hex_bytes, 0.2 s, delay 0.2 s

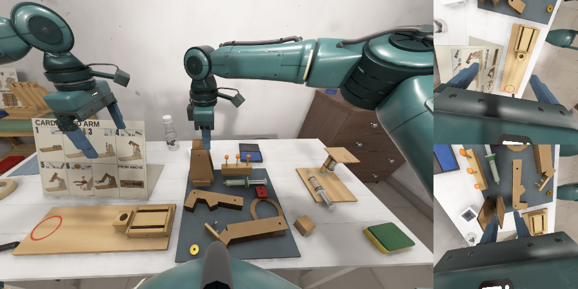R -29 262 350, 1 100 -1, 1 -1 -100, 34. L -272 207 294, 1 100 0, -1 0 -100, 110. Base. Head 0 38. Camera 514, 0 62 79, 100 0 0

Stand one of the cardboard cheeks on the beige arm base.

801806805800800800B1F80080080080080080000085E89D820800800
